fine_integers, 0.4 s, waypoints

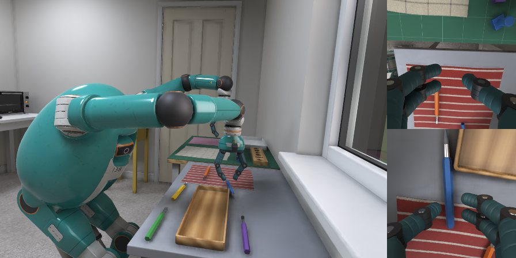R 558 -28 51, 0 -1 -100, -97 -22 0, 25, tips 0 -22 146, 12 20 147, -12 20 147. L 499 277 150, -1 0 -100, 100 0 -1, 25, tips 0 22 145, 12 -21 146, -12 -21 146. Base. Camera 581 -887 335, -18 97 -14, 98 19 5
55773,-2751,5127,24522,-19552,76,2468,0,-2166,14550,1151,2015,14654,-1152,2009,14686,49904,27668,15043,-22168,-22179,70,2538,0,2194,14510,1152,-2056,14650,-1151,-2052,14648,0,0,0

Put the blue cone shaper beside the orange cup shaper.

56359,-3035,1417,24428,-19660,82,2485,0,-2166,14530,1152,2027,14649,-1151,2021,14681,49930,27671,15019,-22168,-22176,66,2554,0,2245,14578,1152,-2068,14644,-1151,-2064,14643,13,-2,2
